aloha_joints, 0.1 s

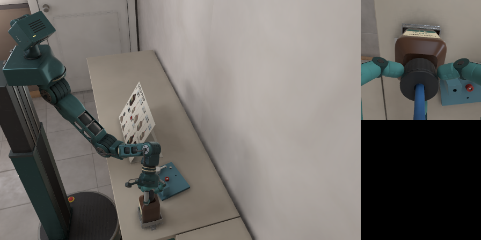R joints 34 41 79 -38 -102 -124, 472 -346 173, 0 1 -100, 25 97 0, 48, tips 0 -34 140, 28 16 137, -27 16 136. Torso joints 704. Base. Camera 463 -1207 1377, 12 75 -66, 99 -13 3
[0.598, 0.720, 1.373, -0.664, -1.772, -2.158, 0.32, 0.000, -0.034, 0.140, 0.028, 0.016, 0.137, -0.027, 0.016, 0.136, 0.704, 0.000, 0.000, 0.000]

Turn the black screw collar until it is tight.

[0.638, 0.638, 1.534, -0.428, -1.605, -2.580, 0.32, 0.000, -0.033, 0.140, 0.028, 0.016, 0.137, -0.027, 0.016, 0.136, 0.704, 0.000, 0.000, 0.000]
